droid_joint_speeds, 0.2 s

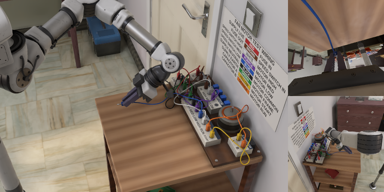R joints -26 104 111 102 48 102 139, 569 -108 890, -65 32 -69, -44 -90 0, 10. Torso joints 622. Base. Camera 80 -944 1802, 41 61 -68, 83 -56 -1

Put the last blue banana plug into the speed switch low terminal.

[-0.10, 0.42, -0.45, 0.00, 0.13, -0.34, -0.03, 1.00, -0.007, 0.000, 0.000, 0.00]
